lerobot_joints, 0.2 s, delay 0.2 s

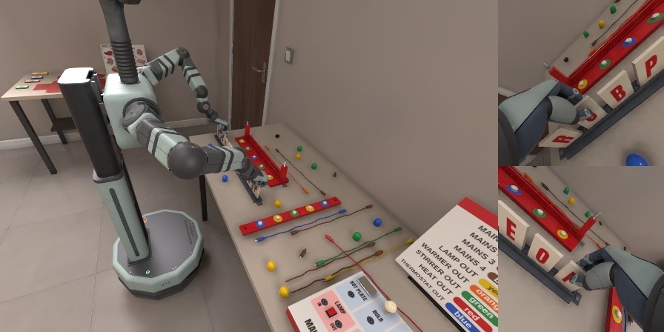R joints 124 76 32 119 28 19 -57, 459 -317 64, 1 17 -98, 100 0 1, 2, tips 13 33 105, 20 48 106, 5 47 106, -8 34 55. L joints 113 37 42 125 33 37 -15, 465 141 61, 1 -18 -98, -100 0 -1, 2, tips 13 -32 105, 20 -47 106, 6 -47 105, -9 -34 55. Torso joints 688. Base. Camera 93 -955 714, 36 72 -60, 91 -40 7
{"right_j1.pos": 124.2, "right_j2.pos": 76.3, "right_j3.pos": 32.4, "right_j4.pos": 119.0, "right_j5.pos": 28.0, "right_j6.pos": 19.3, "right_j7.pos": -56.9, "right_grip.pos": 3, "right_thumb_x.pos": 12.8, "right_thumb_y.pos": 32.8, "right_thumb_z.pos": 104.9, "right_index_x.pos": 20.1, "right_index_y.pos": 47.8, "right_index_z.pos": 105.7, "right_middle_x.pos": 5.4, "right_middle_y.pos": 47.4, "right_middle_z.pos": 105.6, "right_ring_x.pos": -8.4, "right_ring_y.pos": 33.9, "right_ring_z.pos": 55.2, "left_j1.pos": 113.2, "left_j2.pos": 37.3, "left_j3.pos": 41.5, "left_j4.pos": 124.7, "left_j5.pos": 32.8, "left_j6.pos": 37.3, "left_j7.pos": -15.1, "left_grip.pos": 3, "left_thumb_x.pos": 12.8, "left_thumb_y.pos": -31.8, "left_thumb_z.pos": 105.2, "left_index_x.pos": 20.2, "left_index_y.pos": -46.8, "left_index_z.pos": 105.7, "left_middle_x.pos": 5.6, "left_middle_y.pos": -46.5, "left_middle_z.pos": 105.4, "left_ring_x.pos": -8.7, "left_ring_y.pos": -33.8, "left_ring_z.pos": 54.7, "t1.pos": 688.4, "forward.pos": 0.0, "left.pos": 0.0, "turn_left.pos": 0.0}

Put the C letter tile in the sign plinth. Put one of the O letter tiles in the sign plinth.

{"right_j1.pos": 129.6, "right_j2.pos": 75.3, "right_j3.pos": 34.3, "right_j4.pos": 119.8, "right_j5.pos": 34.9, "right_j6.pos": 16.9, "right_j7.pos": -52.3, "right_grip.pos": 0, "right_thumb_x.pos": 13.8, "right_thumb_y.pos": 50.3, "right_thumb_z.pos": 98.8, "right_index_x.pos": 18.1, "right_index_y.pos": 40.8, "right_index_z.pos": 102.7, "right_middle_x.pos": 4.4, "right_middle_y.pos": 38.4, "right_middle_z.pos": 101.6, "right_ring_x.pos": -8.4, "right_ring_y.pos": 33.9, "right_ring_z.pos": 52.2, "left_j1.pos": 116.2, "left_j2.pos": 37.7, "left_j3.pos": 41.9, "left_j4.pos": 126.2, "left_j5.pos": 35.1, "left_j6.pos": 35.5, "left_j7.pos": -13.0, "left_grip.pos": 0, "left_thumb_x.pos": 14.8, "left_thumb_y.pos": -51.8, "left_thumb_z.pos": 98.2, "left_index_x.pos": 18.2, "left_index_y.pos": -39.8, "left_index_z.pos": 102.7, "left_middle_x.pos": 4.6, "left_middle_y.pos": -37.5, "left_middle_z.pos": 101.4, "left_ring_x.pos": -8.7, "left_ring_y.pos": -33.8, "left_ring_z.pos": 51.3, "t1.pos": 688.3, "forward.pos": -0.1, "left.pos": -0.1, "turn_left.pos": 0.0}
